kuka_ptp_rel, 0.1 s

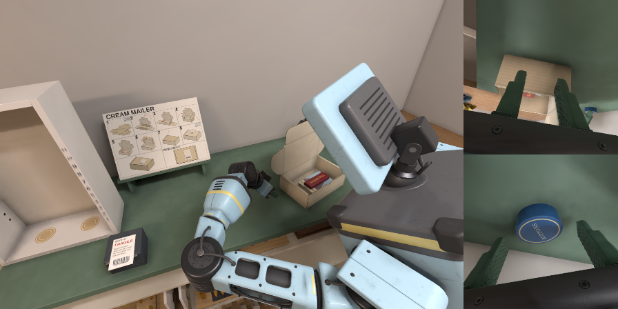R joints 120 49 -93 57 98 -58 -15, 715 -435 35, 45 17 -88, -35 94 0, 86. L joints 122 40 -85 105 114 -64 -39, 482 52 112, -10 -60 -79, 99 -17 0, 36. Torso joints 345. Base. Camera 71 545 753, 65 -50 -58, -65 -75 -8

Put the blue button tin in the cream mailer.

R: PTP_REL {A1 -0.37, A2 -0.06, A3 0.07, A4 -0.13, A5 -0.02, A6 0.30, A7 -0.12}
